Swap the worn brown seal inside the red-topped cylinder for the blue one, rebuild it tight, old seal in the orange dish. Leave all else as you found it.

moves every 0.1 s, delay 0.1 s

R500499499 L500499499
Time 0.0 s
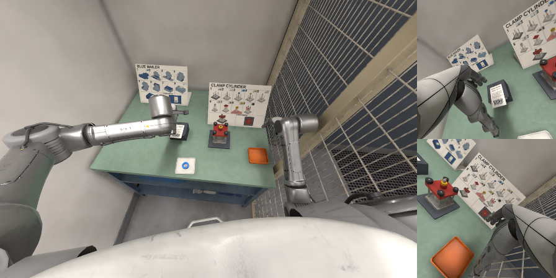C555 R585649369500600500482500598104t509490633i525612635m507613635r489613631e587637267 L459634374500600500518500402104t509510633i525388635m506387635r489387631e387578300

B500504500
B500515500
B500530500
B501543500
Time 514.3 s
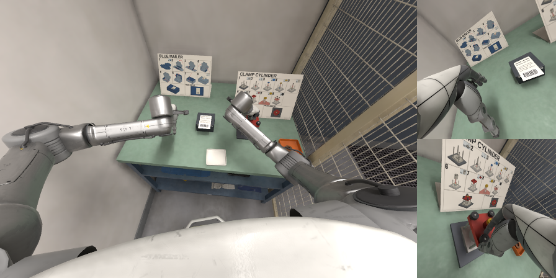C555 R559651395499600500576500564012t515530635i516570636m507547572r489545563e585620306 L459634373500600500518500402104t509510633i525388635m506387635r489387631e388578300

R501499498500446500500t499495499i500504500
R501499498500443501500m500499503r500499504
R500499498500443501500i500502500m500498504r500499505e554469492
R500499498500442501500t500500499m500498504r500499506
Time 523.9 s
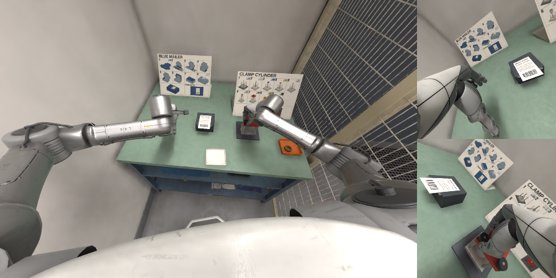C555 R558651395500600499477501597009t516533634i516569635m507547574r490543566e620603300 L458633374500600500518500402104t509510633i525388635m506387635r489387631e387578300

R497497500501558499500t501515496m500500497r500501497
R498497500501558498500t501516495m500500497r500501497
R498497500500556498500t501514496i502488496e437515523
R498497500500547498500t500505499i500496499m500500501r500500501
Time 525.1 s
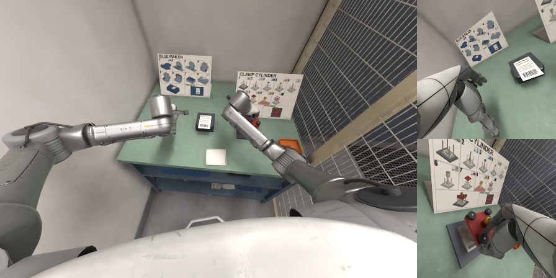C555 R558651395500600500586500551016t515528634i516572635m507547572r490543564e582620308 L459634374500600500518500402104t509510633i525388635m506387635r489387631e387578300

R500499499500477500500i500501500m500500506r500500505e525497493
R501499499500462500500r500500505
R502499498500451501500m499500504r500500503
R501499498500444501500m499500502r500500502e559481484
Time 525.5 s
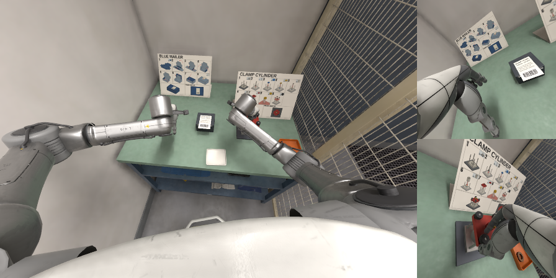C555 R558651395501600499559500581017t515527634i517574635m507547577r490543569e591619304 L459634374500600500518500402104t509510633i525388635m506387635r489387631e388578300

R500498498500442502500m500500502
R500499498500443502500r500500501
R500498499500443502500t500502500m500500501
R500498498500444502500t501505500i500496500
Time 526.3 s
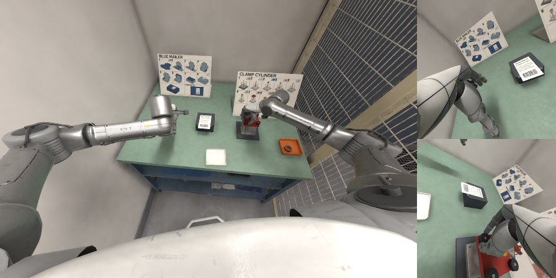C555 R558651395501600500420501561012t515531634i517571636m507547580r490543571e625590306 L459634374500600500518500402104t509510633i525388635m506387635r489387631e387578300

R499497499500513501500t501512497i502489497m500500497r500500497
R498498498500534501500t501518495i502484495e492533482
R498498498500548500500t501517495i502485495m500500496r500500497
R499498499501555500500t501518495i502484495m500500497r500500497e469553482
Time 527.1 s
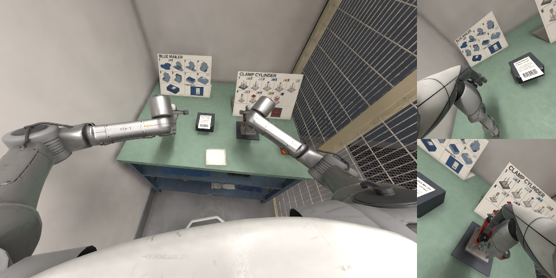C555 R559651395499600499527501596009t516532634i517568635m507547573r490544564e604616300 L459633374500600500518500402104t509510633i525388635m506387635r489387631e387578300

R498497500500557498500t501515496i502486496
R498497500500548498500t501507498i501494498m499500500r500499500
R498498500500535498500t500501500i500501500m500500502r500499502
R499498499500512498500t500500499i500501500
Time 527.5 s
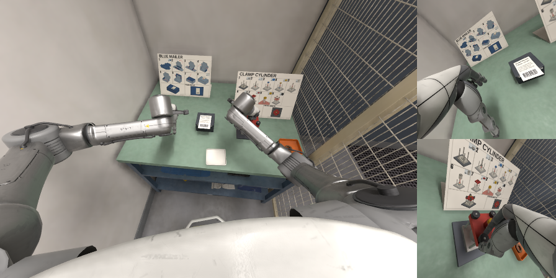C555 R559651395499600500579501561010t515531635i517569635m507547571r490544563e587620305 L459634374500600500518500402104t509510633i525388635m506387635r489387631e388578300

R499497499500487499500i500501500
R501499499500466500500t500499500e537495489
R501499499500452500500t500498500i500502500
R501499498500445500500t499496500i500504500e558482484
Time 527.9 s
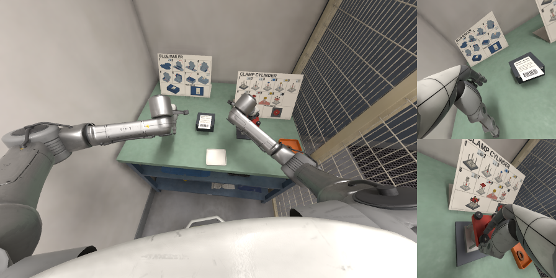C555 R558651395500600500561500579013t515530634i517571635m507547573r490543564e590620304 L459634373500600500518500402104t509510633i525388635m506387635r489387631e388578300

R500499498500442501500i500503500
R500499498500442502500m500500502r500500502
R500499498500442502500t500502500i499499500m500500507r500500507
R500498499500444502500t501505500i500495500
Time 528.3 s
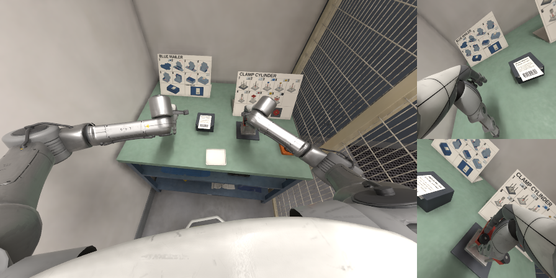C555 R558652395502600499482501598018t515527634i517574636m507547574r490543566e613610299 L459634374500600500518500402104t509510633i525388635m506387635r489387631e387578300

R501497499500445502500t501505500i500495500
R501497500500453502500t501504500i500494500
R501496500500465502500i500496499
R500496499499487502500t500508498i501491497m500500498r500500498
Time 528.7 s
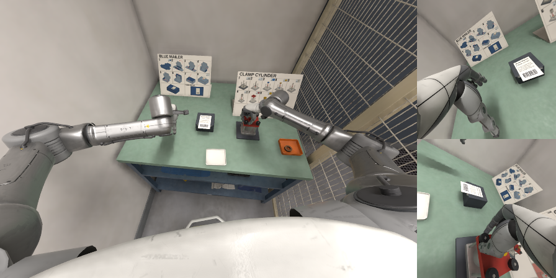C555 R558652395502600500421501561011t515531634i516570636m507547580r490543571e625591306 L459634374500600500518500402104t509510633i525388635m506387635r489387631e387578300

R499497499499510502500t501515496i502485495m500500496r500500497
R499498498500531501500t501515496r500500497
R499497498501546500500t501516495i502485495m500500497r500500497
R498497498501553500500t501515495i503484495m500500497r500500497
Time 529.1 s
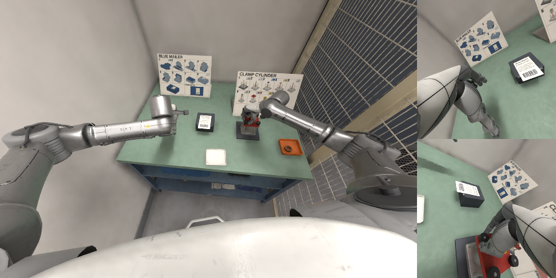C555 R559651395500600499436501577009t516532634i516569635m507547576r490543568e625592305 L459634373500600500518500402104t509510633i525388635m506387635r489387631e387578299

R497498499501556500500t501515495m500500497r500500497
R497498499501558499500t501515496m500500497r500500497
R497497499501558499500t501515495m500500497r500501497
R498497500501558499500t501516495i502485495m500500497r500501497
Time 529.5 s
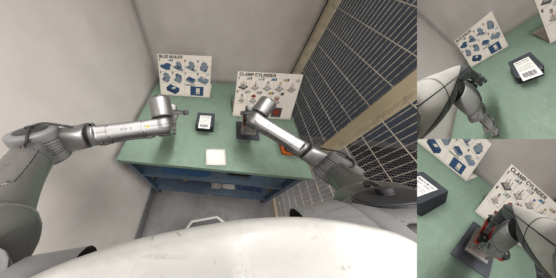C555 R558652395499600499513501599010t516532634i517568635m507547572r490544564e613610299 L458634374500600500518500402104t509510633i525388635m506387635r489387631e387578300

R498497500500558498500t501515495i502486495
R497497500500550498500t500508498i500494498r499500500e442509524
R497497500500539498500t500501500i500501500m500500502r500499502
R498497499500517498500t500500501i500501500m500500502
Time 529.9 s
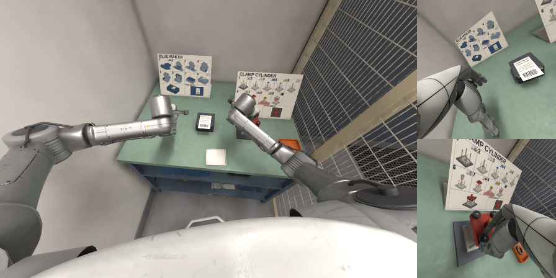C555 R559652395499600500578501563010t515531634i517568635m507547570r489544562e590619305 L459634374500600500518500402104t509510633i525388635m506387635r489387631e388578300

R499497499500492498500t500499500i500501500
R501498499500470499500
R501499498500454500500t500498499i500501500e549490486
R501499498500445501500t499497500i500503500
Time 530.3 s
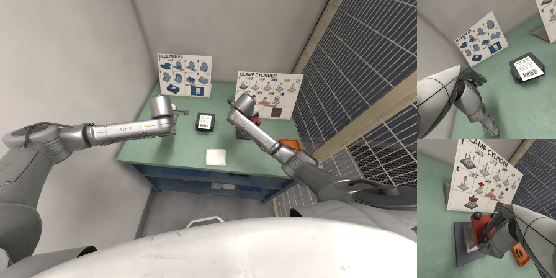C555 R558651395500600500564500577013t515530634i517570635m507547572r490543564e590619305 L459634373500600500518500402104t509510633i525388635m506387635r489387631e388578300

R501499498499443501500i500502500
R500499499500442501500t500499500i500502500m500500503r500500503e553467493
R499498499500442502500t500501500i499501500m499500509r500500507
R500498498500444502500t501504500i499497500r500500507
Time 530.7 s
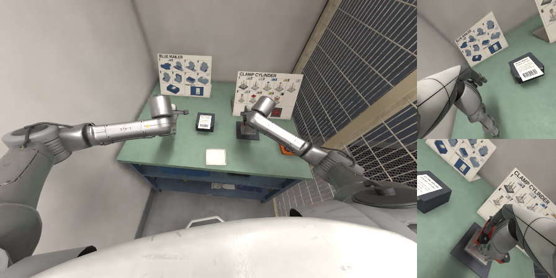C555 R558651395502600499486501599016t515527634i517573635m507547574r490543566e613609300 L459633374500600500518500402104t509510633i525388635m506387635r489387631e387578300

R500497499500445502500t501505500
R501497499500451502500t501504500i500495500m500500501
R501496500500462503500t500499500i500498500
Rt500505498i501494498m500500499r500500499
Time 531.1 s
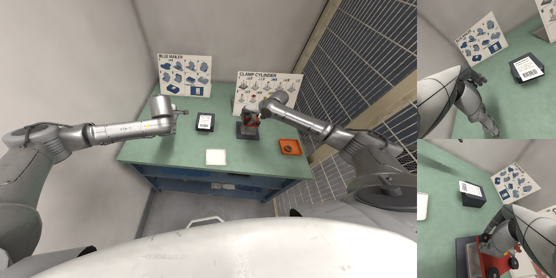C555 R558651395502600500422501563012t515531634i516571636m507547580r489543571e626590306 L459633374500600500518500402104t509510633i525388635m506387635r489387631e387578300

R499497499499506501500t501512497i502487496m500500496r500500497
R498498498499529500500t501514497i502486496r500500497e494528485
R498498498500545500500t501511497i502489497m500500497r500500497e484549476
R498498498501554500500t501513496i502488496m500500497r500500497
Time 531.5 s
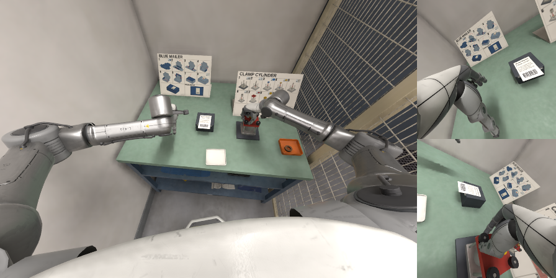C555 R558651395500600499434501575009t516532634i517569635m507547577r490543568e626590306 L459633373500600500518500402104t509510633i525388635m506387635r489387631e387578299

R499498499501558500500t501514496i502486496m500500497r500500497
R498498500501558499500t501514496i502485495m500500497r500500497
R498498500501558498500t501515496i501484495m500500497r500501497
R499497500501558498500t501516495m500500497r500501497
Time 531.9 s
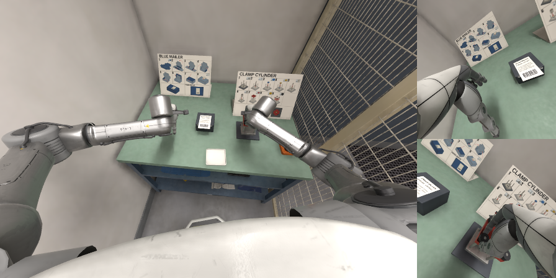C555 R558651395499600499510501599009t516532634i518568635m507547573r490544564e612611299 L459633374500600500518500402104t509510633i525388635m506387635r489387631e387578300

R499498500501558498500t501517495m500500497r500501497
R498498499500551498500t501509498i501493498m500500499r500500499e443509523
R498498499500541498500t500501500i501501500m500500502r500499502
R499498499500527498500i501501500
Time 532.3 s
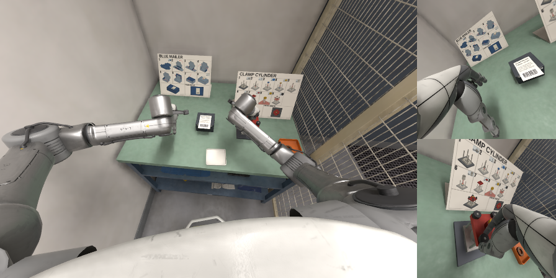C555 R559651395499600500576501564011t515531634i517568635m507547570r490544562e589620304 L459634374500600500518500402104t509510633i525388635m506387635r489387631e388578300

Rt500500499i500501500
hold
Rt500499500i500501500
R500499499500501500500t499498500i500502500
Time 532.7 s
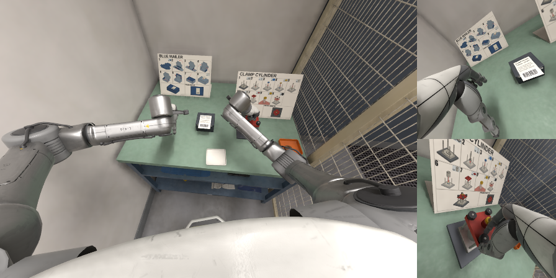C555 R558651395500600500586500551012t515530634i517570635m507547572r490544564e582620307 L459633374500600500518500402104t509510633i525388635m506387635r489387631e388578300

hold
Rt500498500m500500502r500500502
R500494499i500501500m500500505r500500505
R500486499i499501500m500500502r500500505
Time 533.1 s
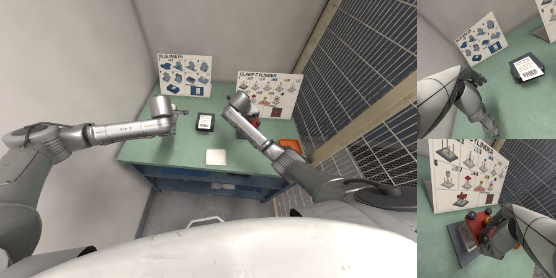C555 R558651395500600500586500550016t515528634i517572635m507547574r490544565e581620307 L459633374500600500518500402104t509510633i525388635m506387635r489387631e388578300

R501480499500496500500i499501500m500500502r500500504
R503479499500490500500i499501500m500500502r500500503
R507482498500485500500
R510486498500483500500m500500502e526493497
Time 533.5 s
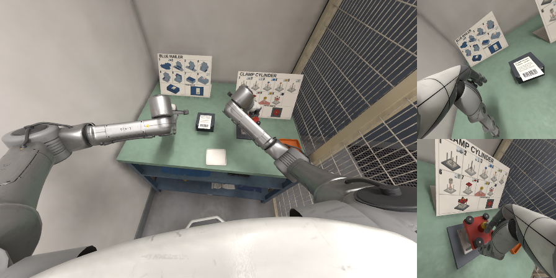C555 R560643395500600500579500561017t515527634i516574635m507547577r490543571e586618308 L459633374500600500518500402104t509510633i525388635m506387635r489387631e388578300

R510489498500481500500m500500502
R510492497500480500500m500500502
R510494497500481500500
R510494498500481501500
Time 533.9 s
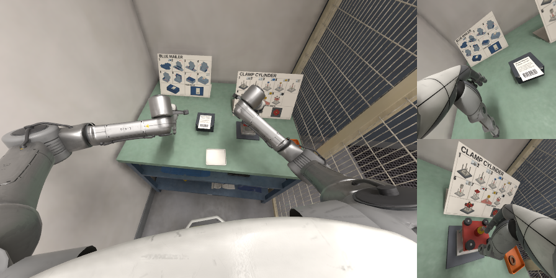C555 R563640395501600500562500579017t515527634i516574635m507547579r489543571e595616305 L459633374500600500518500402104t509510633i525388635m506387635r489387631e387578300

R511495498500481501500
R511496498500481501500
R511497497500481500500
R511497498500480500500
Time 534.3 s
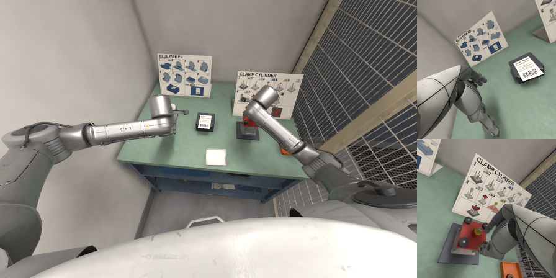C555 R568638395500600500538500593017t515527634i516574635m507547579r489543571e606614301 L459633374500600500518500402104t509510633i525388635m506387635r489387631e387578300

R512500497500481501500e526487490
R512501498500481501500
R512504498500482501500
R511506498501483501500
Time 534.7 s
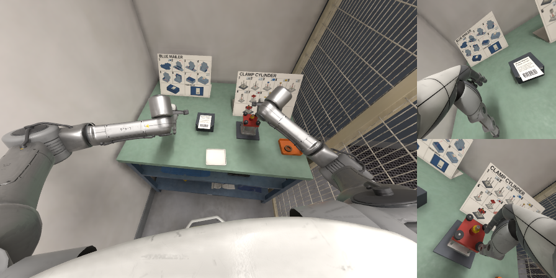C555 R573639394501600499510501600017t515527634i516574635m507547579r489543571e617609297 L459633374500600500518500402104t509510633i525388635m506387635r489387631e387578300

R509508498501486501500
R505509498500490500500
R502507498500495500500
hold
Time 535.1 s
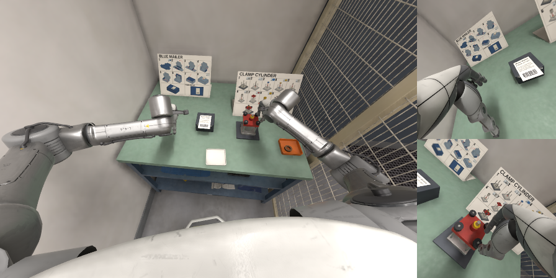C555 R576642394501600500491500600017t515527634i516574635m507547579r489543571e623605293 L458633374500600500518500402104t509510633i525388635m506387635r489387631e387578300

hold
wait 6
R498499499
hold
hold
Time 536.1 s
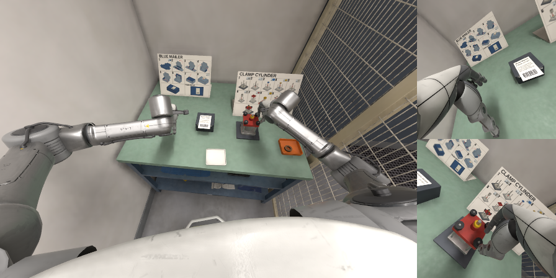C555 R576643394500600500491500600017t515527634i516574635m507547579r489543571e623606293 L459633374500600500518500402104t509510633i525388635m506387635r489387631e387578300

hold
R500506498
R500514497t500501500i500499500
R499518498t501504500i500496500
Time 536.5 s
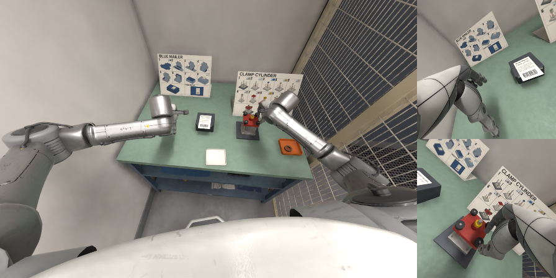C555 R576645394500600500491500600017t515527634i516574635m507547579r489543571e623606292 L459633374500600500518500402104t509510633i525388635m506387635r489387631e387578300

R499516499
R500509499i500496500
R500503499500501500500t500503500i500496500
R499499499500510500500i500496499
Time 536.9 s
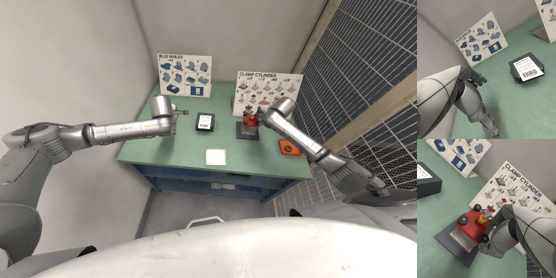C555 R576651394500600500491500600012t515531634i516571635m507547579r489543571e622609291 L459633374500600500518500402104t509510633i525388635m506387635r489387631e387578300

R499499499500522500500t501513497i502487496m500500498r500500498
R499499499500535500500t502522492i504479492m500500496r500500497
R499499499500546499500t502523491i504477491r500500497
R499498499500551499500t502524492i503477492m500500497r500500497e449520521
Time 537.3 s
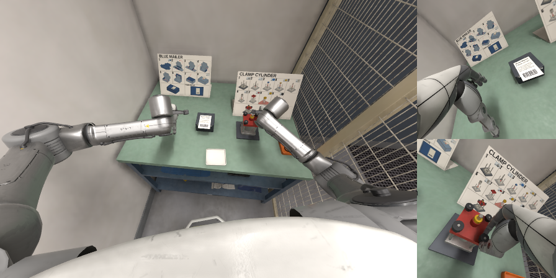C555 R576651394499600499529501596009t516533634i518568635m507547577r490544569e614615292 L459633374500600500518500402104t509510633i525388635m506387635r489387631e387578300

R499498499500550499500t501518494i501483494m500500498
R500498498500542498500t500506499i500494499m500500501r500500501
R501498497500531498500t500499500i500501500
R502498495499517498500i500501500
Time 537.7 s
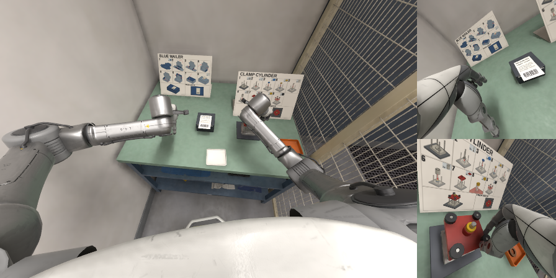C555 R576651394499600500581501559008t516534633i518569635m507547575r490543568e595622298 L459634373500600500518500402104t509510633i525388635m506387635r489387631e388578299

Rt500498500i500501500
Rt500499500
Rt500499500i500500499
Rt500499500i500499499
